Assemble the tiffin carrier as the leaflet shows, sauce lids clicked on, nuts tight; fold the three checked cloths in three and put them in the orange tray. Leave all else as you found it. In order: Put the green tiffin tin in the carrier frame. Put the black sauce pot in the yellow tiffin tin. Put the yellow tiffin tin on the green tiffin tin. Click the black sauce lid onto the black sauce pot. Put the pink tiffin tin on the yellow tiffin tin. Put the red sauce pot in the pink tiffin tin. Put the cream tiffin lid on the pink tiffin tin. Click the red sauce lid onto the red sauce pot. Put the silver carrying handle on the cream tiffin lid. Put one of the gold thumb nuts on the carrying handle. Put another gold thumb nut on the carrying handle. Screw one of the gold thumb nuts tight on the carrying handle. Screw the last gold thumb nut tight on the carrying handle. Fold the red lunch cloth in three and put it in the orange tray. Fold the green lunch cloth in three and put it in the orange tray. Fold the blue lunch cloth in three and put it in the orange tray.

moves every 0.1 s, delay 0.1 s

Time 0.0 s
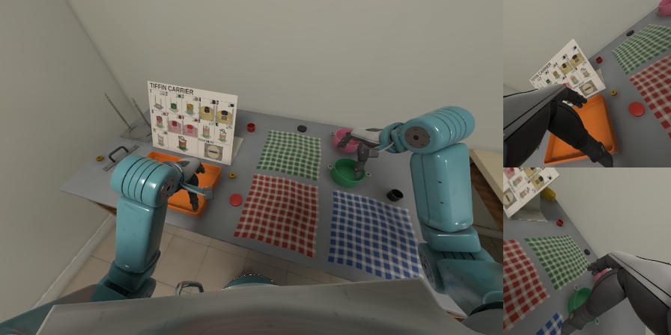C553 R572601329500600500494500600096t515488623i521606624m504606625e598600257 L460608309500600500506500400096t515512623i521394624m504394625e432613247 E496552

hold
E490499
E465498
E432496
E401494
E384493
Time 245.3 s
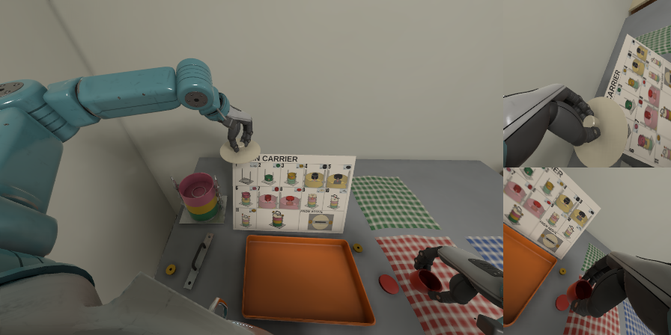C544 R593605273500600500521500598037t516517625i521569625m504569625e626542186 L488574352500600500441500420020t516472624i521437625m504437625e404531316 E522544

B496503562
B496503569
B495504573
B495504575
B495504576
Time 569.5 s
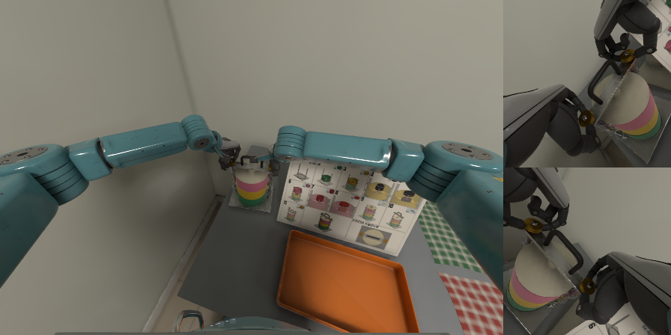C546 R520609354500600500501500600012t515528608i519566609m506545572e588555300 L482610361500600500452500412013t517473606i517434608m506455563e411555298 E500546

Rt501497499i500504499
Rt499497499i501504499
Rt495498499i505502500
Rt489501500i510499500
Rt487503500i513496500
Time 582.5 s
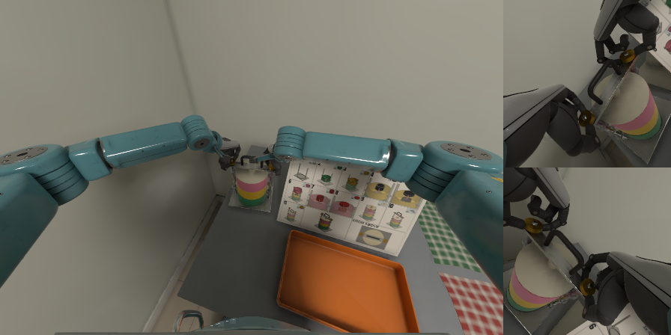C546 R520610354500600500501500600007t505531607i529562608m506545572e587555300 L482610361500600500452500412013t517472606i517434608m506455563e411555297 E500546

Rt508502498i493497498
Rt510502498i494497497
Rt510502498i494496497
Rt509502498
Rt506497499i496500499
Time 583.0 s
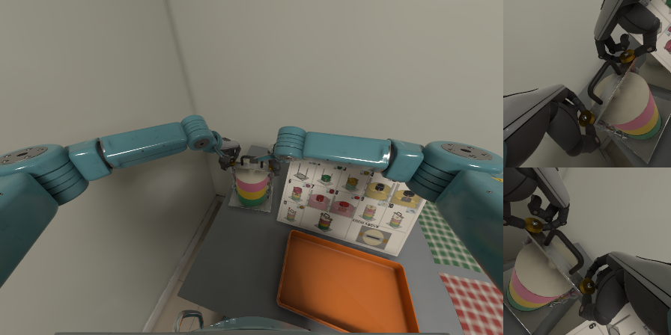C546 R520610354500600500501500600011t512529608i520566608m506545572e588555300 L482610361500600500452500412013t517472606i517434608m506455563e411555298 E500546

Rt505497499i498502500
Rt504496499i499504500
Rt501497500i502503500
Rt495499500i507501500
Rt489501500i511498500
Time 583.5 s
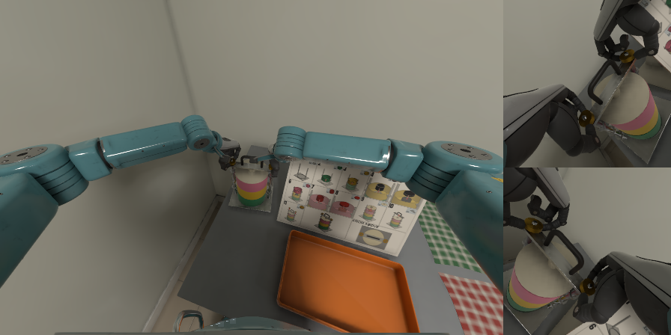C546 R520610354500600500501500600017t516524607i518569608m506545572e588555300 L482610361500600500452500412013t517472606i517434608m506455563e411555297 E500546

Rt487504500i512495500 Lt500496499i502508497
Rt490505500
Rt497506499i502494499
Rt503507499i498493499
Rt505507499i496492498
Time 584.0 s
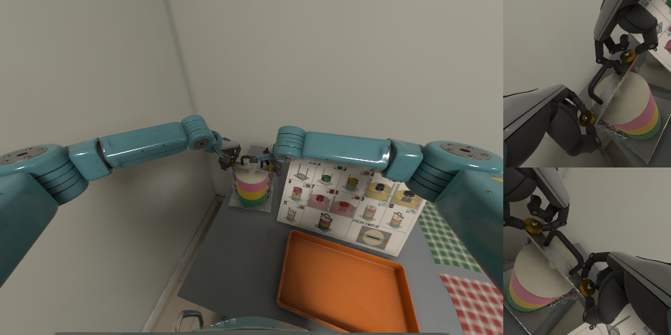C546 R520610354500600500501500600010t502529607i531564608m506545572e587555300 L482610361500600500452500412013t517473606i518434608m506455563e411555297 E500546

Rt505505500i496495499
Rt505504499
Rt506504498i495498498
Rt508503498i495498498
Rt509502498i494498498
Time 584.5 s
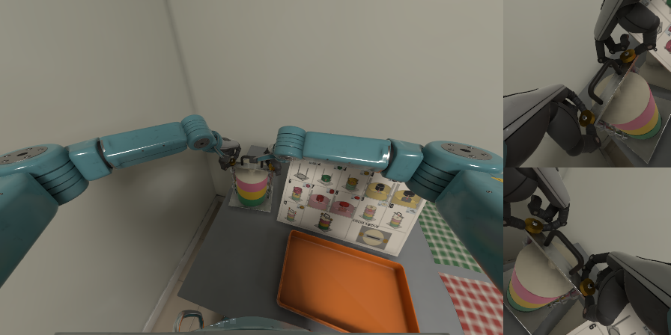C546 R520610354500600500501500600007t504531608i528562608m506545572e588555300 L482610361500600500452500412013t517473606i518434608m506455563e411555297 E500546

Rt510502498i494497498
Rt510502497i494496497
Rt509502497i495495497
Rt508503498i496495498
Rt505497499i497501499
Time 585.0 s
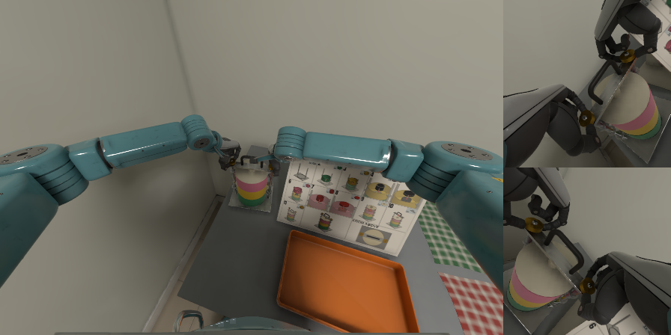C546 R520610354500600500501500600011t512529607i520565608m506545572e588555300 L482610361500600500452500412013t517473606i518434608m506455563e411555297 E500546

Rt505496499i499504500
Rt503496499
Rt497498500i504502500
Rt491501500i510499500
Rt487503500i513496500
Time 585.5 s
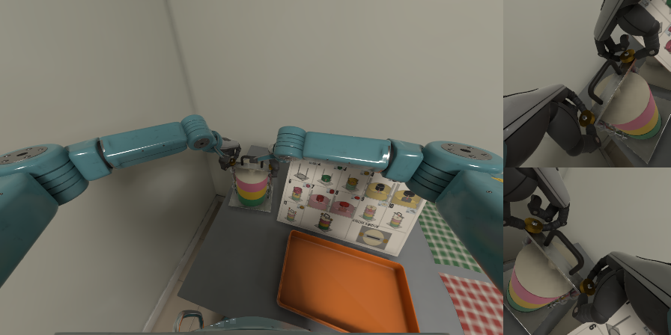C546 R520610354500600500501500600018t516524607i518569608m506545572e588555300 L482610361500600500452500412013t517473606i518434608m506455563e411555297 E500546

Rt488504500i510495500
Rt494505500i504495500
Rt501506500i499494499
Rt504508499i496493498
Rt505506499i496494498
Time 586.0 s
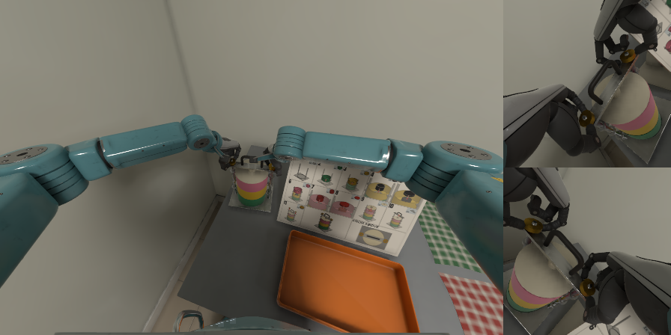C546 R520610354500600500501500600008t503530607i530562608m506545572e587555300 L482610361500600500452500412013t517473606i518434608m506455563e411555297 E500546

Rt506505499
Rt506503499i496497499
Rt507503498i495497498
Rt508503498i494498498
Rt510502498i494497498
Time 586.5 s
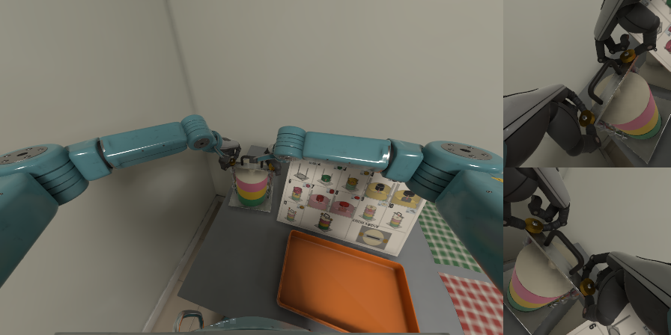C546 R520610354500600500501500600008t505531608i528563608m506545572e587555300 L482610361500600500452500412013t517473606i518434608m506455563e411555297 E500546

Rt511502498i494496498
Rt510502498i494496498
Rt509503498
Rt506498499i497500499
Rt505497499i499503500
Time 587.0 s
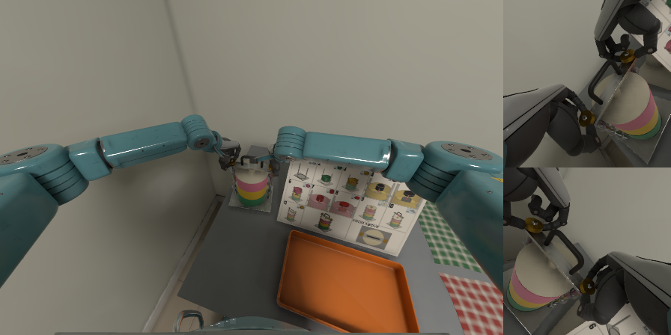C546 R520610354500600500501500600012t513528608i518565608m506545572e588555300 L482610361500600500452500412013t517473606i518434608m506455563e411555297 E500546

Rt504496499i500504500
Rt499498499i502503500
Rt493500499i507501499
Rt488502500i512497500
Rt487504500i512495500
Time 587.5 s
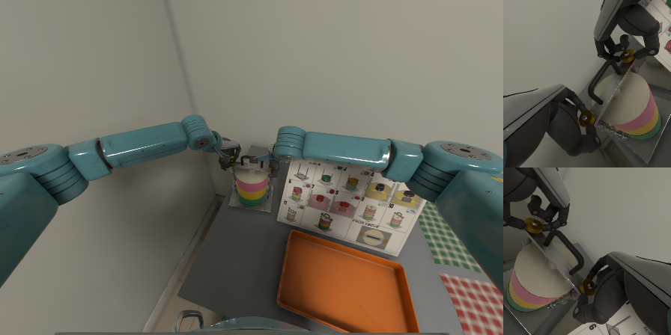C546 R520610354500600500501500600017t514524607i520569608m506545572e587555300 L482610361500600500452500412013t517473606i518434608m506455563e411555297 E500546

Rt492504500i507495500
Rt498506499i501494499
Rt503507499i497493498
Rt505507499i496493498
Rt505505500
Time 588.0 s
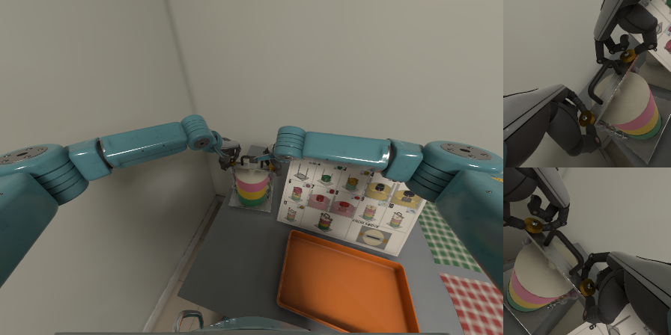C546 R520610354500600500501500600008t503530607i530561607m506545572e587555300 L482610361500600500452500412013t517473606i518434608m506455563e411555297 E500546

Rt505504499i496497499
Rt506503499i495498499
Rt508503498i494498498
Rt509502498i494498498
Rt510502498i494497498
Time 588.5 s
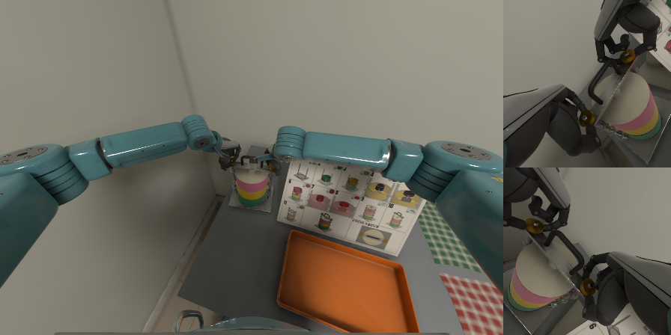C546 R520610354500600500501500600009t506530608i526564609m506545572e588555300 L482610361500600500452500412013t517473606i518434608m506455563e411555298 E500546

Rt510502497i494496497
Rt509502498i495495498
Rt508503498
Rt505497499i498501500
Rt504496499i499504500
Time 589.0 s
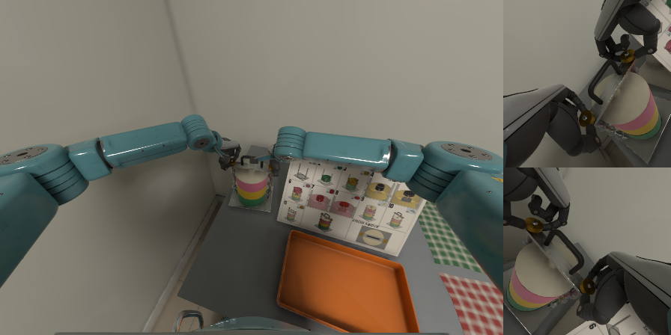C546 R520610354500600500501500600012t513528608i518565608m506545572e588555300 L482610361500600500452500412013t517473606i518434608m506455563e411555297 E500546

Ri501504500
Rt496499499i505502499
Rt490501500i510499500
Rt486503500i512496500
Rt490504500i509495500
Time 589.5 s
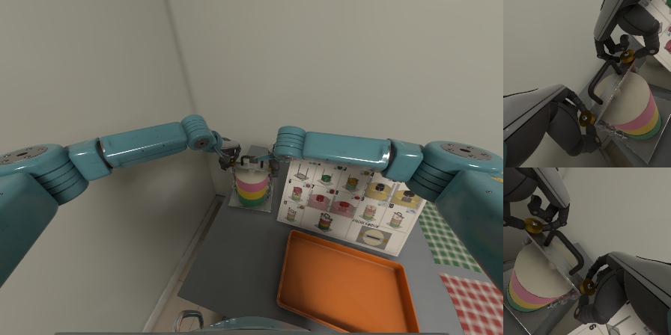C546 R520610354500600500501500600016t510525607i525568608m506545572e587555300 L482610361500600500452500412013t517473606i518434608m506455563e411555297 E500546

Rt496505500i504494500
Rt502507500i499493499
Rt504508499i496493498
Rt505506499
Rt505504499i496496499
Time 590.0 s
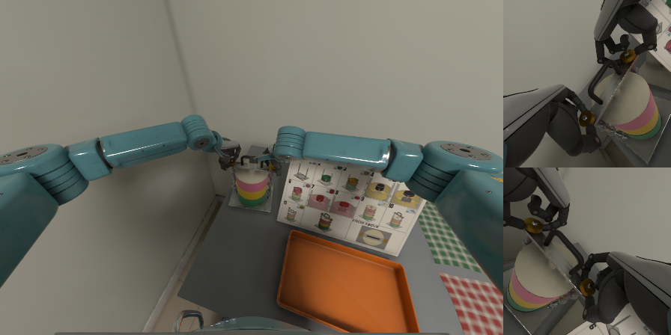C546 R520610354500600500501500600007t504530607i530561608m506545572e587555300 L482610361500600500452500412013t517473606i518434608m506455563e411555297 E500546

Rt506504498i496497498
Rt507503498i495498498
Rt508502498i494498498
Rt509502498i493497498
Rt510502498i494496498
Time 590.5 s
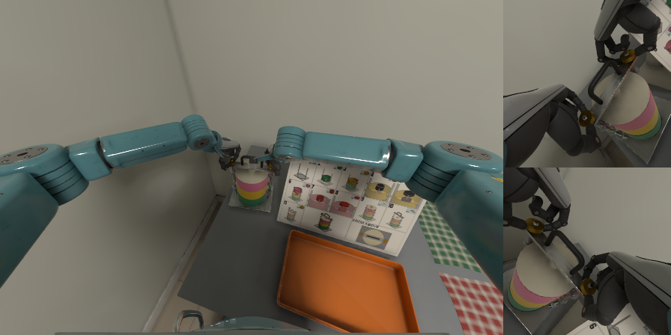C546 R520610354500600500501500600008t507531608i526564608m506545572e587555300 L482610361500600500452500412013t517473606i518434608m506455563e411555298 E500546

Rt510502498i495495498
hold
Rt506502498i498496498
Rt505500498i499500499
Rt504497498i499504499
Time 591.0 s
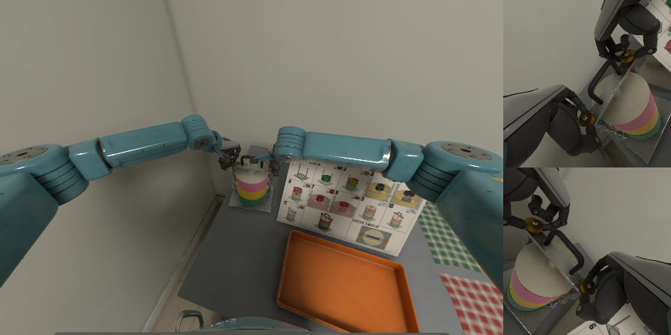C546 R520610354500600500501500600012t514528608i518565608m506545572e588555300 L482610361500600500452500412013t517473606i518434608m506455563e411555297 E500546

Rt503496499
Ri499503500
Rt501499500
hold
hold
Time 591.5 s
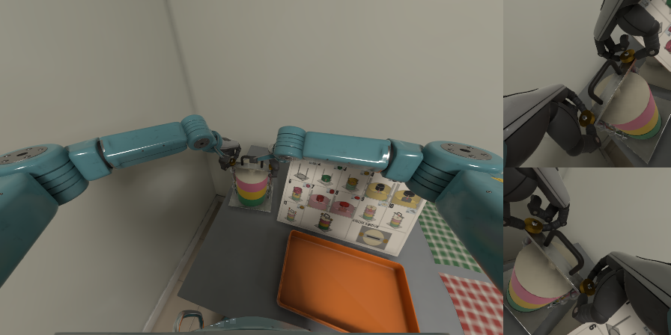C546 R520610354500600500501500600018t517524607i517570608m506545572e588555300 L482610361500600500452500412013t517473606i518434608m506455563e411555297 E500546

R500501500
Rt500499500i500501500m500499502
Rm500499503
Rt500501500i500497500
Rt500501500i501495500 Lt500495498i501509496
hold
Ri501495500
